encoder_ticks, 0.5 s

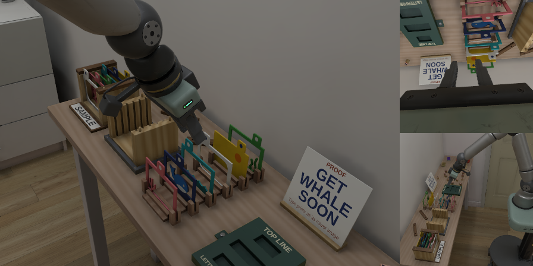R joints 26 22 27 112 -21 24 15, 593 -23 205, 43 1 -90, -1 100 0, 33. Torso joints 524. Camera 253 -512 612, 49 66 -57, 82 -58 2
2340,2295,2357,3324,1807,2319,2215,33,524

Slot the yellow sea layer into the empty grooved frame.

2275,2384,2318,3211,1775,2347,2244,33,523
